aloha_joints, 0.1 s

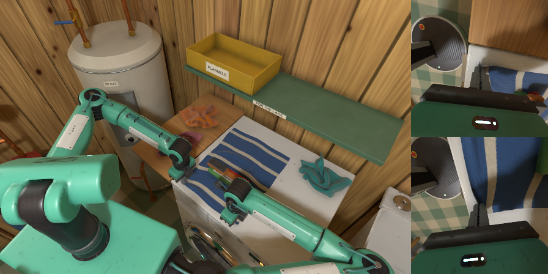R joints 75 61 -87 139 -100 89 4, 365 -231 15, -4 1 -100, 96 -28 -4, 2. L joints 97 21 -107 115 91 -74 -13, 445 21 15, -3 1 -100, 96 -28 -3, 3. Torso joints 579. Base. Camera 11 -306 899, 59 29 -75, 41 -91 -3
[1.688, 0.367, -1.870, 2.015, 1.584, -1.300, -0.232, 0.02, 1.308, 1.066, -1.511, 2.432, -1.748, 1.554, 0.076, 0.02, 0.579, 0.000, 0.000, 0.000]

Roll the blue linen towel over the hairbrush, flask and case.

[1.687, 0.369, -1.853, 2.006, 1.672, -1.340, -0.262, 0.00, 1.309, 1.068, -1.495, 2.433, -1.663, 1.556, 0.072, 0.00, 0.579, 0.000, 0.000, 0.000]
